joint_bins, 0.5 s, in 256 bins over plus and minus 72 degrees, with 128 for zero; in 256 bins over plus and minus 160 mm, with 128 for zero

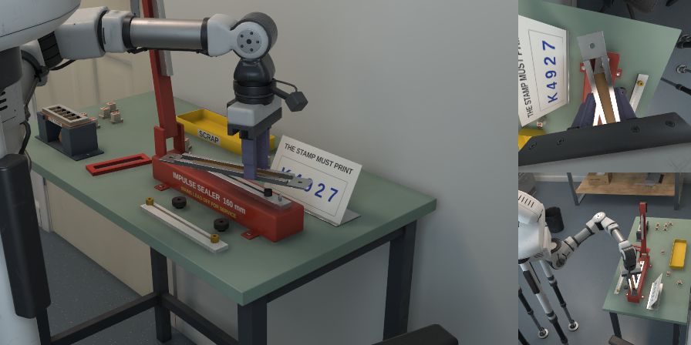R joints -31 105 84 109 74 90 14, 660 -199 111, 0 -1 -100, -100 4 0, 35. Torso joints 524. Base. Camera -392 -667 609, 84 37 -40, 40 -92 -1

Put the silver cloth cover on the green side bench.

135 135 131 133 123 121 66 62 128 128 128 128
